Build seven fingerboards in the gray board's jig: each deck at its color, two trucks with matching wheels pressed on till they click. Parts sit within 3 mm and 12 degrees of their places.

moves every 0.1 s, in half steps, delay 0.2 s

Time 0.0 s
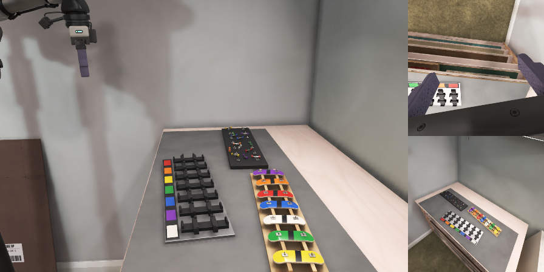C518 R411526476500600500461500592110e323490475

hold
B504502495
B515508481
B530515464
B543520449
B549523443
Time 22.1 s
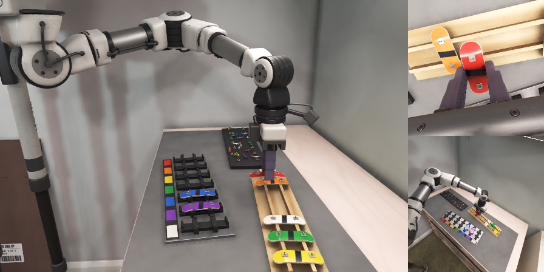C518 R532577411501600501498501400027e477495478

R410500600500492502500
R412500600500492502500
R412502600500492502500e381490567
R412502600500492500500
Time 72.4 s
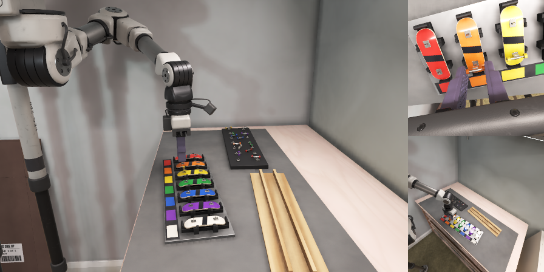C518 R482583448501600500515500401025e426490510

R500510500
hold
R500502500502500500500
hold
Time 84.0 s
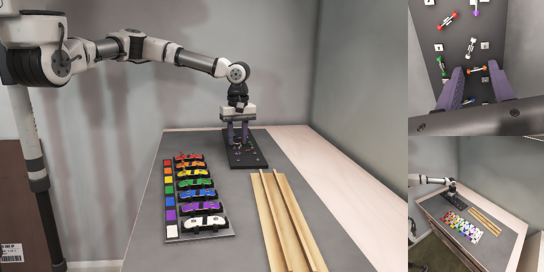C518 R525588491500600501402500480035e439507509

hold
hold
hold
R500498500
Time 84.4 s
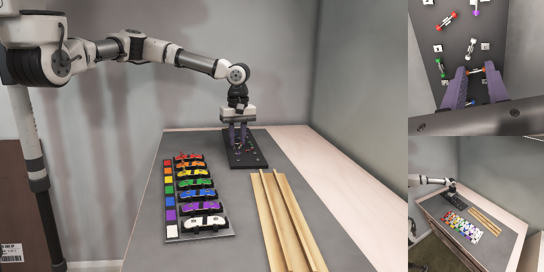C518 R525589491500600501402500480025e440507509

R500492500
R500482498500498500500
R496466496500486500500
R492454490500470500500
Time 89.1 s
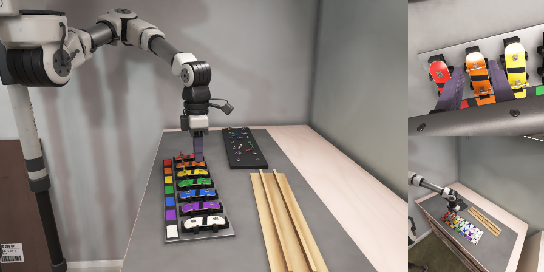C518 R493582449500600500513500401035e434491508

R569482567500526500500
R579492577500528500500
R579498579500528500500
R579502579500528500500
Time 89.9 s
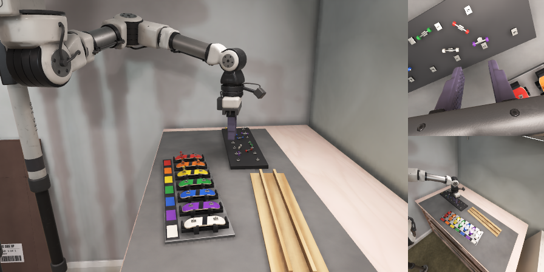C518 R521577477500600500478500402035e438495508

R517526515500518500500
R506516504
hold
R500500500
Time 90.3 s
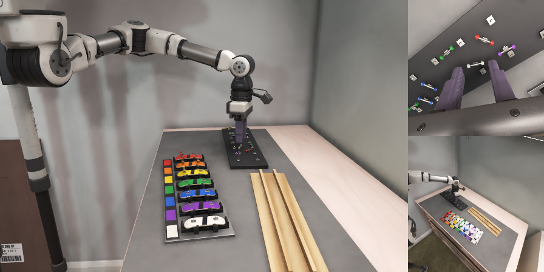C518 R527582483500600500463500407035e443501507

hold
R500502500
R498510500502498500500
R498518500500496500500
R500522500
R500522500
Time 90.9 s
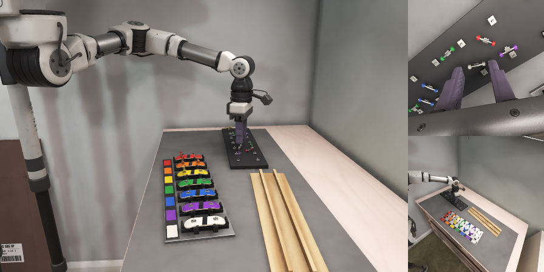C518 R527583483500600501464501407035e443501507

R500518500
R500514500502500500466
hold
hold
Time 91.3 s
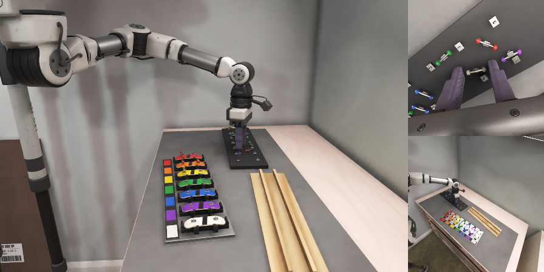C518 R527588483500600500465500406035e444503507

hold
hold
hold
R500498500
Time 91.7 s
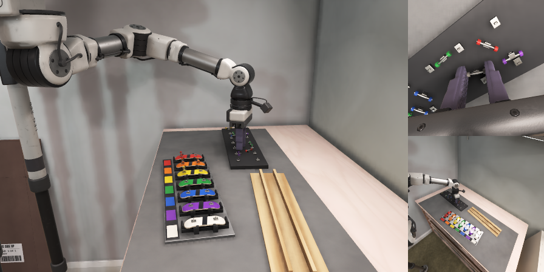C518 R527588483500600501465501406025e444504507

R500488500
R498476498
R495456486500496500500
R491442468500492500500
R477450431500488500500
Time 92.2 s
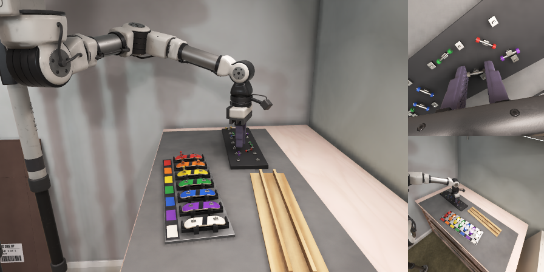C518 R527585483500600501465501406025e444502507

R466468397498486500500
R461484377498484500500
R459494372500484502500
R457500368500484502500e539490478
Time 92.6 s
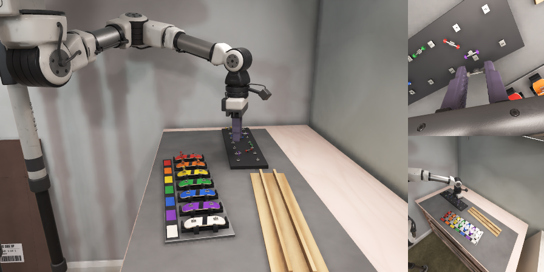C518 R520576463501600500475501403025e444494505

R457502368498484500500
R459500370498484500500
R457500372500484500500
R457500370500484500500
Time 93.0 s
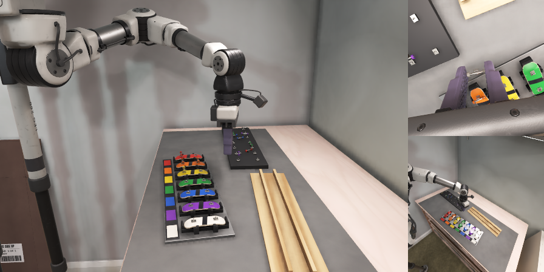C518 R513576439501600500485500401025e451492501

R459500370498484500500
R459500372498484500500
R459500372500484502500
R459502372500484502500
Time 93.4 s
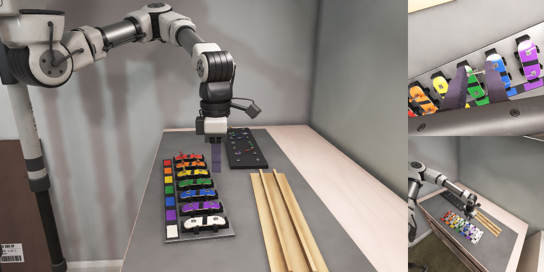C518 R504576411501600500497500400025e465490490

R461506377498484500500
R466518399498484498500
R475526427500484500500
R486530461500488500500
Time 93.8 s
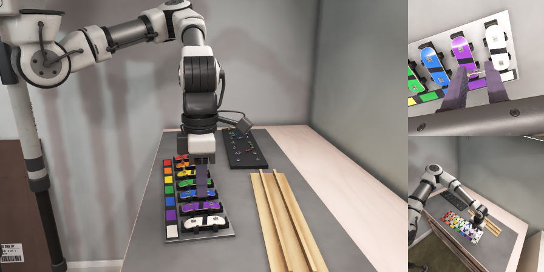C518 R496577385500600500508500400025e481490472

R497526486
R500516498
R500506500
hold
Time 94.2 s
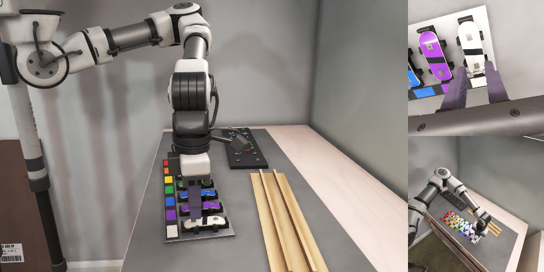C518 R493582377501600500515500401025e487493462

hold
hold
R502504500
R502508500
R500510500
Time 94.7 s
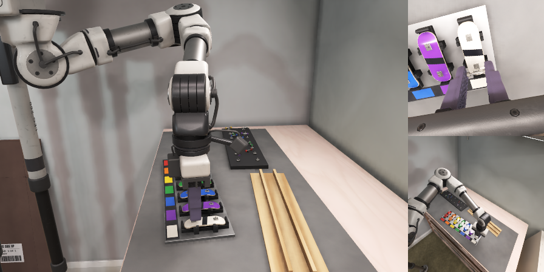C518 R493583377501600500515500401025e487493462

R500508500
R500506500
hold
hold
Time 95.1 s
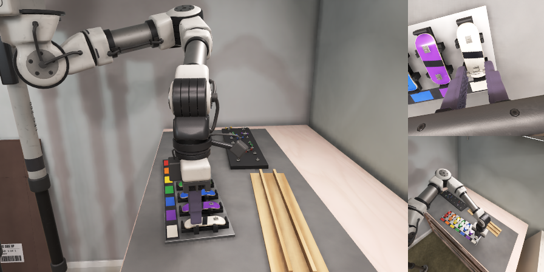C518 R493585377501600500515500401025e487494461

hold
R500504500
R500508500
R500514500
R500516500
R500518500
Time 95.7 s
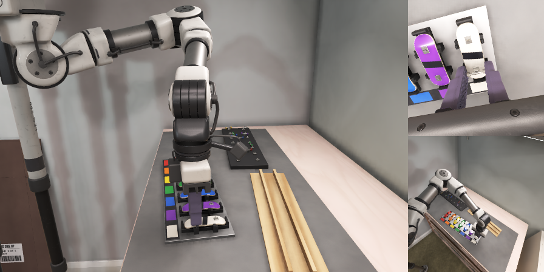C518 R493585377501600500515500401025e487495461

R500516500
R500508500
R500502500500500502510
R500500500
hold
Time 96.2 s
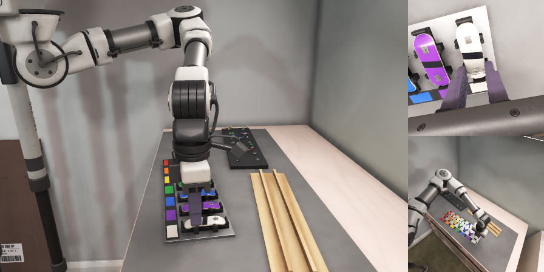C518 R493585377501600500515500401025e488495461

hold
R500498500
R500488500
R502476504500502500500
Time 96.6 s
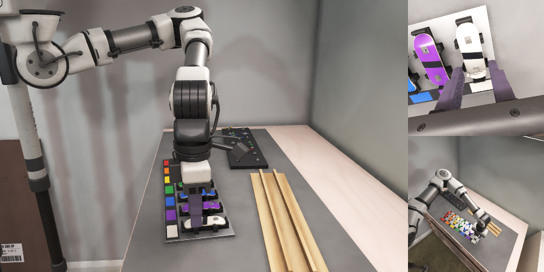C518 R493585377500600500515500401035e487495461

R509464520500514500500
R518458543500526500497
R531468573500530500500
R542482598500532500500
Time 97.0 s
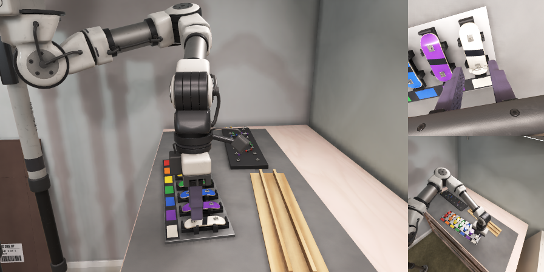C518 R494581379500600500511500401035e486492463

R547494610500532500500
R547498612500532500500
R547500612500532500500
R547500612500532500500
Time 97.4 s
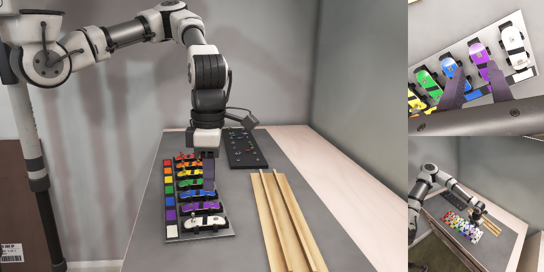C518 R502576398500600500488500401032e475490479

R547502614500532500500
R547502612502532500500
R547500612502532500500
R547500610500532500500
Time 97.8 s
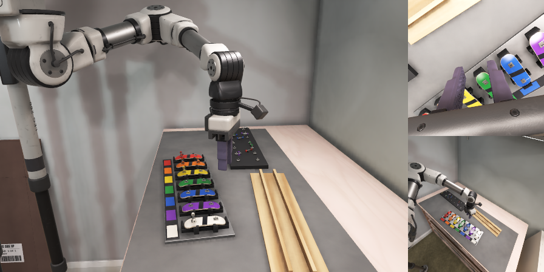C518 R512576421500600500466500406032e462491493

R547500612500532498500
R547500612500532498500
R549502612502532500500
R546506608502532500500
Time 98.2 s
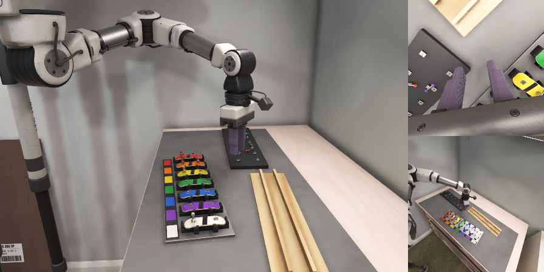C518 R521576445500600500445500416032e453494500

R540514594500532500500
R531522575500532498500
R520526545502526498500
R511526524502520498500
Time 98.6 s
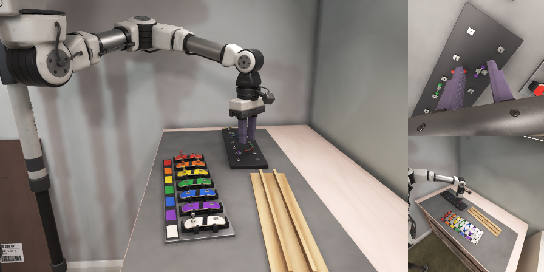C518 R530577468500600500427500431032e450498503

R504518508
R500508502500504500500
R500500498
hold
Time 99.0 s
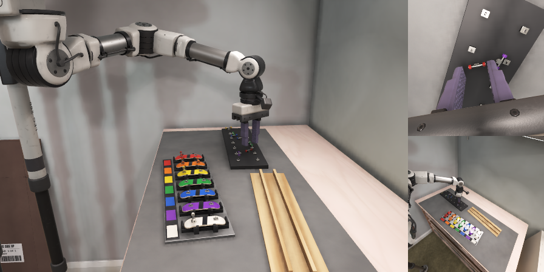C518 R533582474501600500418501443032e450502504

hold
hold
R500508500
R500516498500502500500
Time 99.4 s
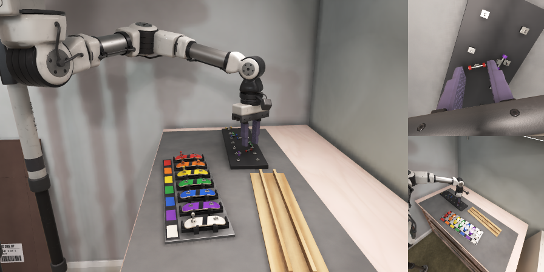C518 R533582474500600500418501443032e450502503

R500522498
R500524500
R500520500
R500514500500500500469
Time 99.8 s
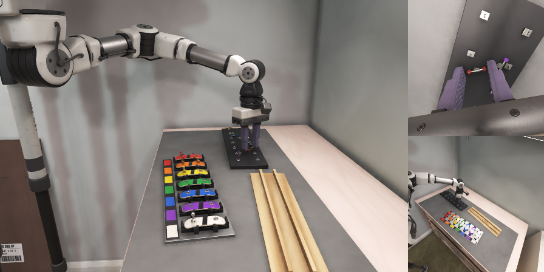C518 R533586474500600500417501444032e451504503

R500506500
R500502500
hold
hold
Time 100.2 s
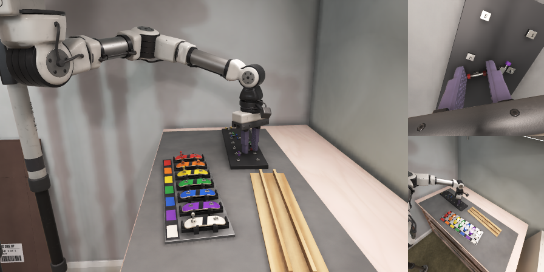C518 R533588474500600500417501444025e451505503

R500492500
R500482500500498500500
R496466500500486500500
R488456496500472500500
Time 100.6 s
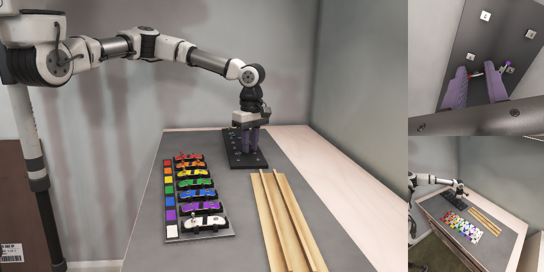C518 R533586474500600501418501443025e451504503

R464452491500456500500e470470511
R437458485500446500500
R417472481500442502500
R411486478498440502500
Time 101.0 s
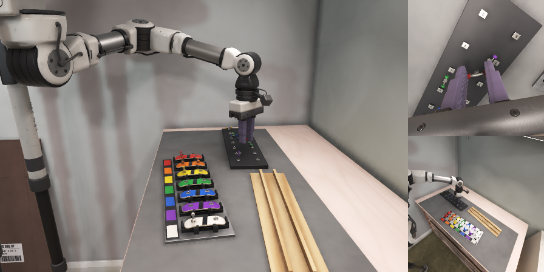C518 R528578473501600501433501426025e448500504

R409496476498440500500
R409502476500440500500
R411506478500440502500
R417512479498440502500
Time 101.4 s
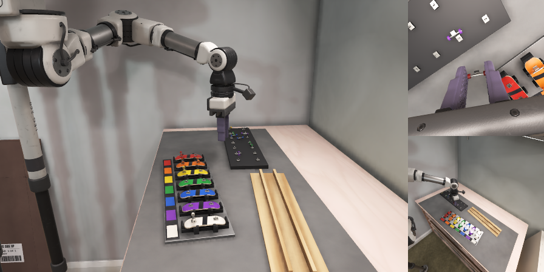C518 R509576468501600501470501404025e434493509

R435522485498450500500
R456528490500462500500
R478528493500480502500
R494522496
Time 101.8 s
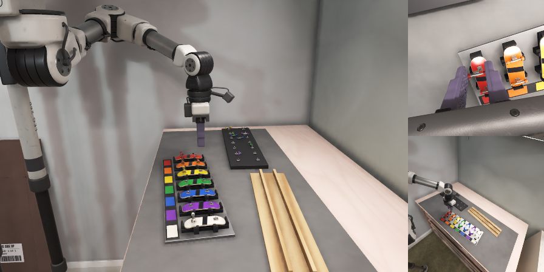C518 R494579464501600500509500400025e424489510

R500512500500500500500
hold
hold
hold
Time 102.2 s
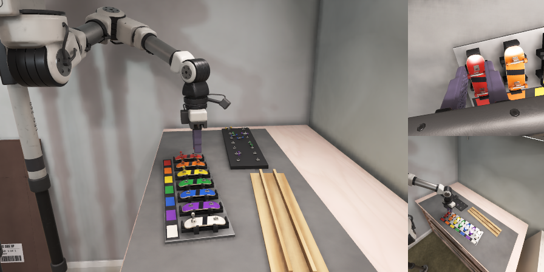C518 R492583463500600500515500401025e423490511

hold
R502504500
R502508500
R502510500
R500510500
hold
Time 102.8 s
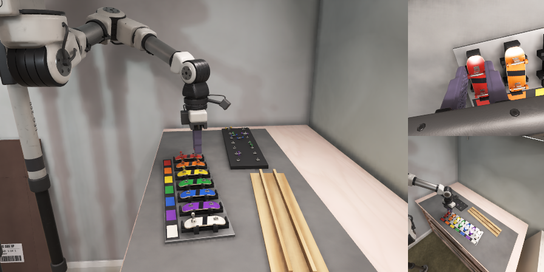C518 R492583463500600500515500401025e424491511

hold
hold
R500504500
R500510500
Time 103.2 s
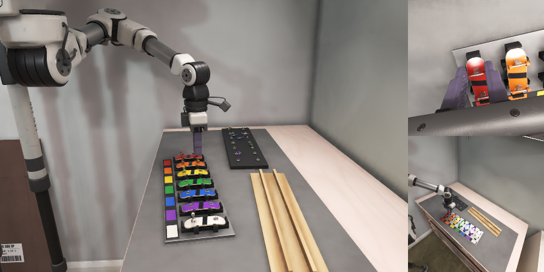C518 R492585463500600500514500401025e424491511

R500514500
R500518500
R500518500
hold
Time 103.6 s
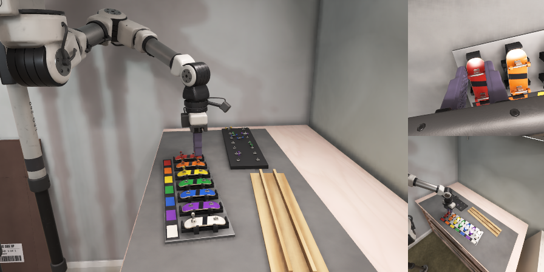C518 R492585463500600501514500401025e424492511

R500510500
R500502500500500500510
R500502500500500500508
hold
hold
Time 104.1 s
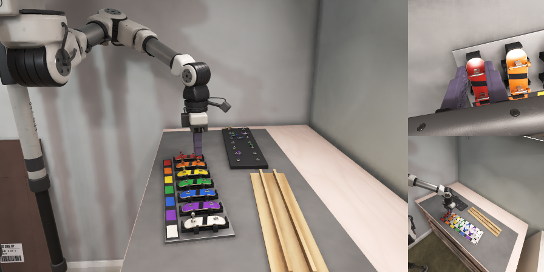C518 R492585463500600501514501401025e425491511

R500498500
R500486500
R502474504500494500500
R513464517500480500500
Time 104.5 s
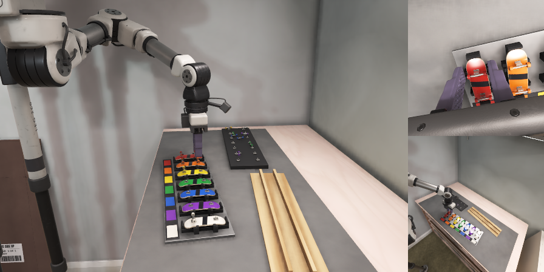C518 R492585463500600500514500401033e424491511

R530458539500464500503
R553468566500456500500
R570484587500456500500
R578496599500456500500
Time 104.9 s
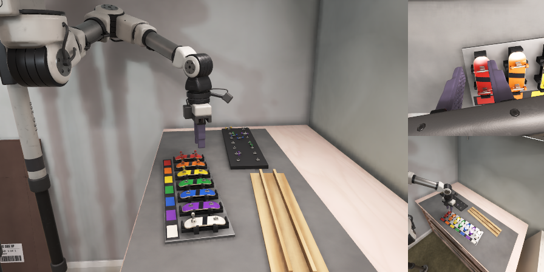C518 R495578467500600501528500404033e423488510

R578498601500456500503
R578500601500456498500
R578502601502456498500
R578504601502456500500
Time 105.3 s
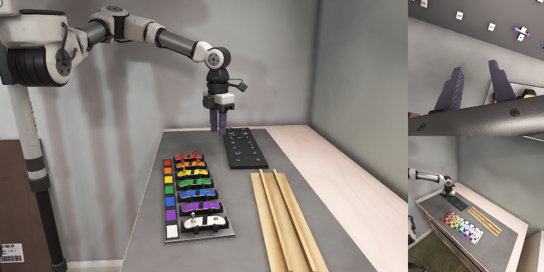C518 R511576487500600500557500418036e428490510

R578504599502454500500
R568514585502454500500
R553522568502458498500
R534528543502464498500
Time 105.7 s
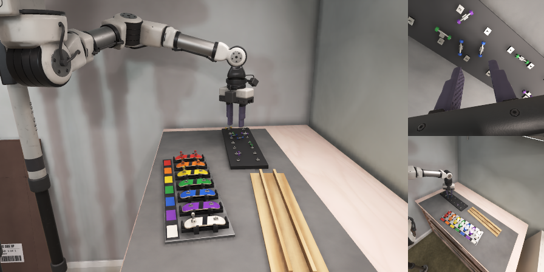C518 R527576508500600500581500441036e439496508

R517528523502472500500
R506518508
R502506502500496500500
R500502500
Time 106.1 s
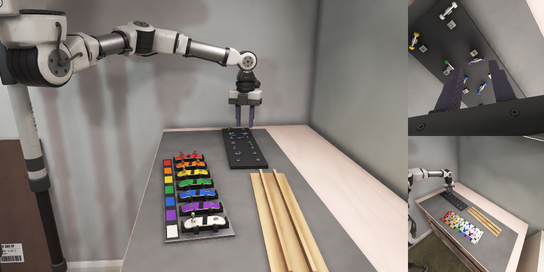C518 R534581518500600500593500464036e448502505

hold
hold
hold
R500508498
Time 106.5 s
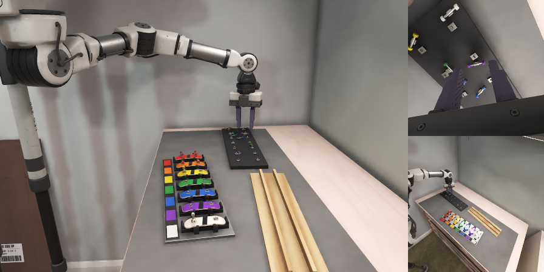C518 R535582519500600500594500466036e448502505

R498518498500498500500
R498524498
R500524500
R502518500
